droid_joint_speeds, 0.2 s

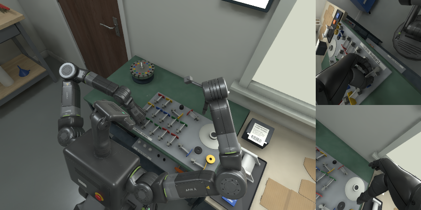R joints 156 52 -88 89 -83 101 -142, 501 -288 308, 0 0 -100, 100 0 0, 96, tips 15 -12 123, 21 106 124, 4 106 125, -13 107 122, -28 104 102. L joints 137 38 -101 127 111 -58 -22, 386 54 31, 26 20 -95, 22 94 26, 14, tips 15 -32 124, 24 -61 125, 6 -61 125, -10 -40 66, -22 -39 60. Torso joints 107. Base. Camera -22 -357 943, 50 32 -80, 53 -85 -1

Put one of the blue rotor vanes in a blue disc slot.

[0.00, 0.00, 0.00, 0.00, 0.00, 0.00, 0.00, 0.00, 0.000, 0.000, 0.000, 0.000, 0.000, 0.000, 0.000, 0.000, 0.000, 0.000, 0.000, 0.000, 0.000, 0.000, 0.000, -0.03, 0.01, 0.01, -0.01, 0.01, -0.01, -0.06, 0.95, 0.000, -0.015, 0.000, 0.000, 0.010, 0.000, 0.000, 0.015, 0.000, 0.000, 0.000, 0.000, 0.000, 0.000, 0.000, 0.000, 0.000, 0.000, 0.00]
